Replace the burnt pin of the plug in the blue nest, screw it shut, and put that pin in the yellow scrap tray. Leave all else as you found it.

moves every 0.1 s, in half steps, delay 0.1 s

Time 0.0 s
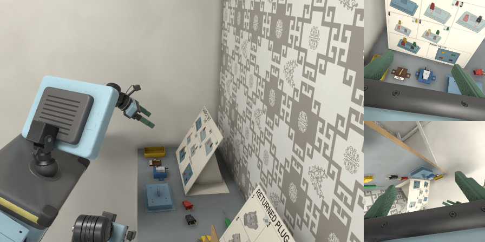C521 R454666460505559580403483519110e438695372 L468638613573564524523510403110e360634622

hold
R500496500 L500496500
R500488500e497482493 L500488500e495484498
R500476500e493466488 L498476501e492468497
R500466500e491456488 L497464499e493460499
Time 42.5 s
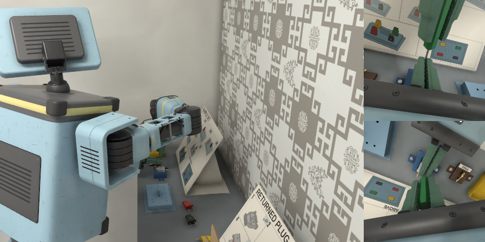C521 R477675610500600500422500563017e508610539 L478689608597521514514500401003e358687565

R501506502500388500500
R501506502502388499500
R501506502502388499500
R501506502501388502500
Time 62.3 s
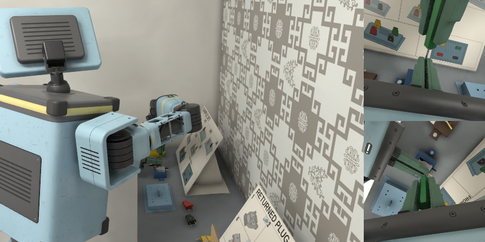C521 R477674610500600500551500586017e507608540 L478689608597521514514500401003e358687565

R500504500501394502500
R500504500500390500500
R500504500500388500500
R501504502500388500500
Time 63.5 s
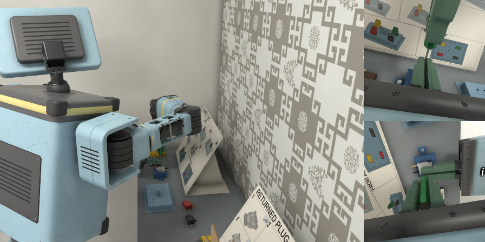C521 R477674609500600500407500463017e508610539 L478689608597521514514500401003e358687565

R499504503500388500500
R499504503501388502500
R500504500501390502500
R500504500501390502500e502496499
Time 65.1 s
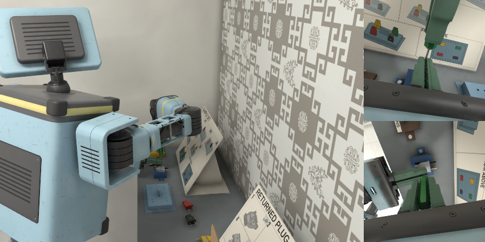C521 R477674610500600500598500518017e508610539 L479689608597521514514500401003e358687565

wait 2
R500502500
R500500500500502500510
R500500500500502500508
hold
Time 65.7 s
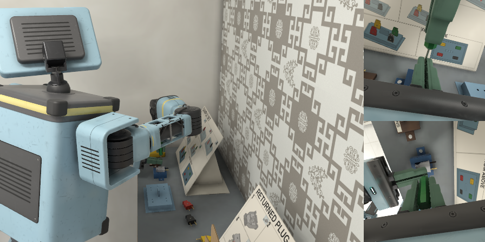C521 R477674610500600500599500517026e508610539 L479689608597521513514500401003e358687565

hold
R500500500500508500500
R500500500500546500500
R500500500500588500500
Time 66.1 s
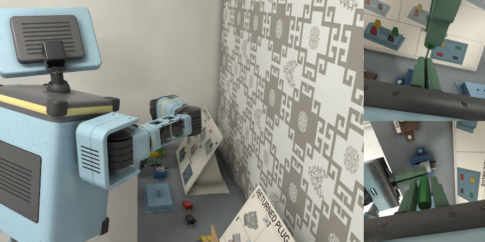C521 R477674610500600500600500510025e508610539 L479689608597521513514500401003e358687565

R500500500500608500500
R500502500500610500500e498494501
R500502500500610500500
R501500502502612499500
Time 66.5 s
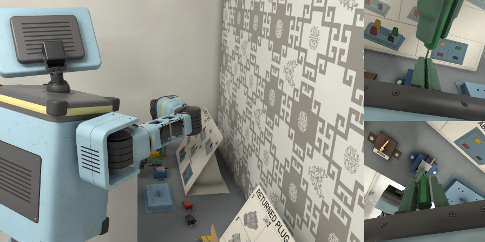C521 R477674610500600500576500436025e508610539 L479689608597521514514500401003e358687565

R500502500500612500500
R500500500500610500500
R500500500499610498500
R500500500499612498500
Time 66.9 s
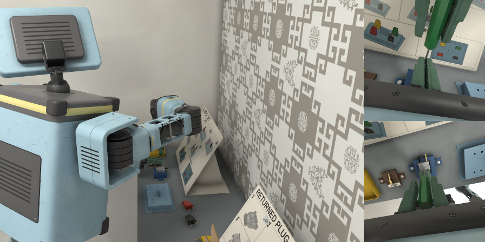C521 R477674610500600500492500400025e507609539 L479689608597521514514500401003e358686565

R500500500502612499500
R500500500502610499500
R500500500500610500500
R500500500500612500500
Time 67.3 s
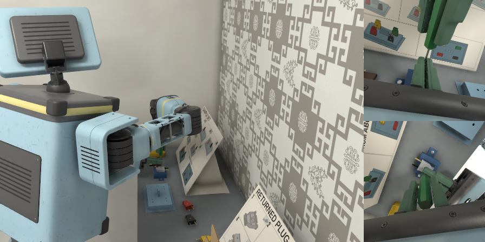C521 R477674610500600500420500440025e507610539 L479689608597521514514500401003e358686565

R500500500500612500500e500492500
R500500500500610500500
R500500500499610498500
R500502500499610498500
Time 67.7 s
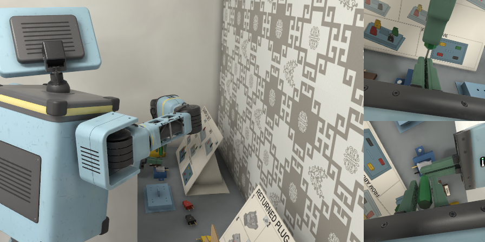C521 R477674610500600500402500520025e507609540 L479689608597521514514500401003e358686565

R500500500502612499500
R500500500502612499500
R500500500500610500500
R500500500500610500500
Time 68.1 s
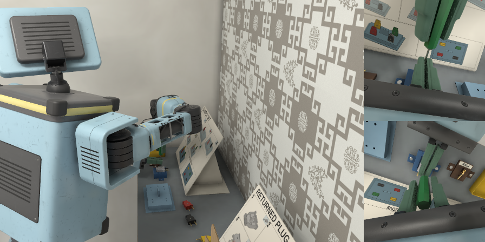C521 R477674610500600500450500587025e508608539 L479689608597521514514500401003e358686565

R500500500499612498500
R500500500499612498500
R500500500500610500500
R500500500500602500500
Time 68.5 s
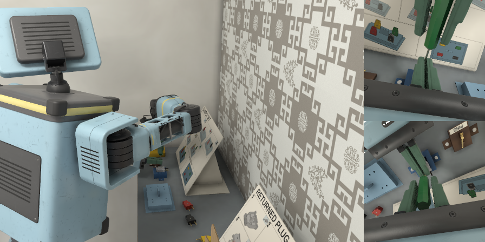C521 R477674610500600500522500598025e507608540 L478689608597521514514500401003e358686565

R500500500500564500500
R500500500500524500474
R500500500
hold
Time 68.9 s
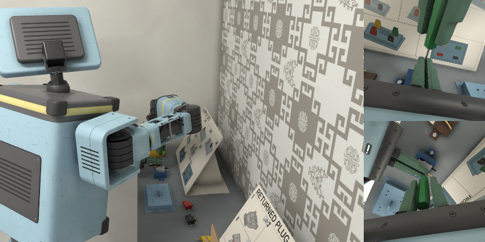C521 R477674610500600500558500581018e507608539 L478689608597521514514500401003e358686565

hold
hold
R500502500
R500504500
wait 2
L500500500500500500540
hold
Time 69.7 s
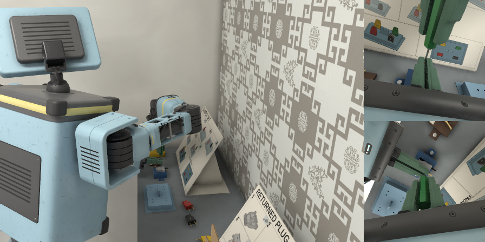C521 R477674610500600500558500582017e507608539 L478689608597521514514500401003e358686565

hold
hold
hold
hold
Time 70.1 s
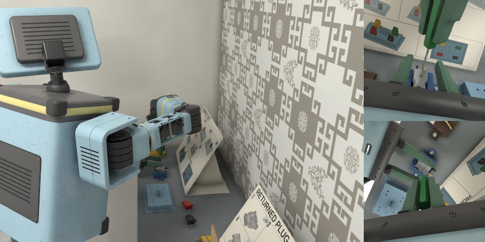C521 R477674610500600500558500582017e507608539 L478689608597521514514500401043e358686565

L500508500499502509500
L500522500497502525500
L501530502497500529500
L499530503498498522500
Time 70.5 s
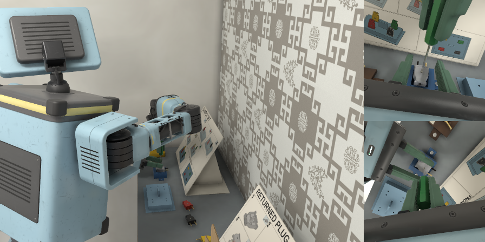C521 R477674610500600500558500582017e507608540 L479693608593534512513500401043e361686565

L498524501498498512500
hold
L500504500500500500460
L500500500500500500460
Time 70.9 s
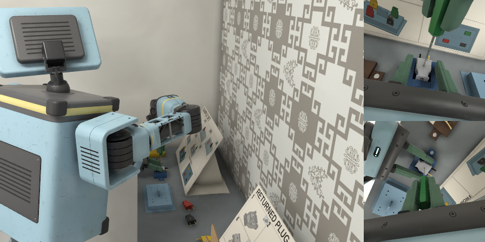C521 R477674610500600500558500582017e507608540 L478696608591539513514500401039e362686564

L500500500500500500461
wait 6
R500506500
R500510500
R500514500 L501494502
R500516500 L501488502
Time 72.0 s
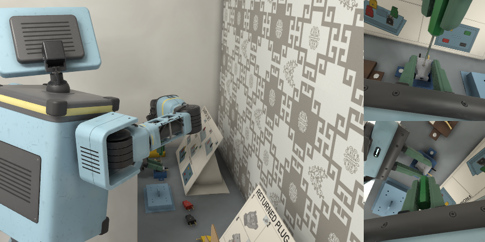C521 R477674610500600500558500582017e507608540 L478696608591539513514500401029e362686564

L501484502
L501482502
L500482500501500497500
L500488500
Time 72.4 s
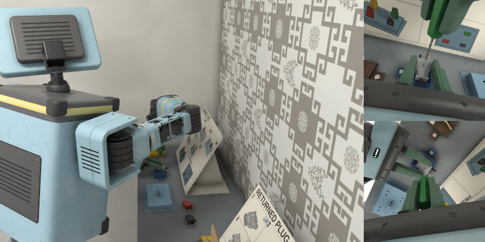C521 R477674610500600500558500582017e507608540 L478695608591540513514500401029e363686564

L500492500
L500496500
L500498500
L500500500
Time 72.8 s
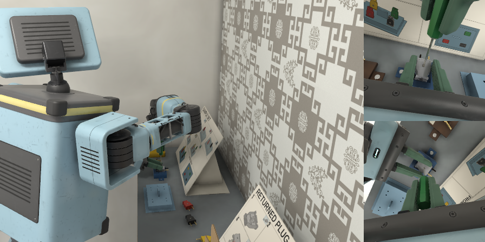C521 R477674610500600500558500582017e507608540 L478695608591540513514500401029e362686565

hold
hold
R499512498
R499506498500492500500
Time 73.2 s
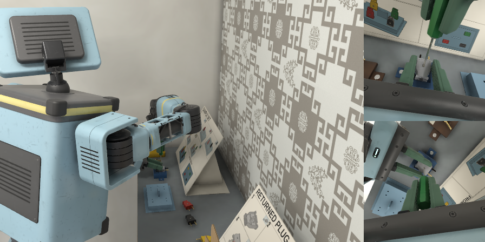C521 R477674610500600500558500582017e507608540 L478695608591539513514500401029e362686564

R500504500500452500500
R502502499500410500500 L500498500
R500502500500392500500e500496500
R499502498498388501500
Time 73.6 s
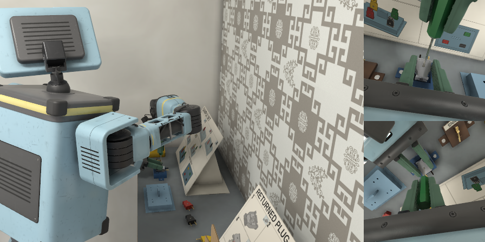C521 R477674610500600500516500599017e507609539 L478695608591539513514500401029e362686564

R500504500498388501500
R500504500501388502500
R500504500501388502500
R500504500500388500500
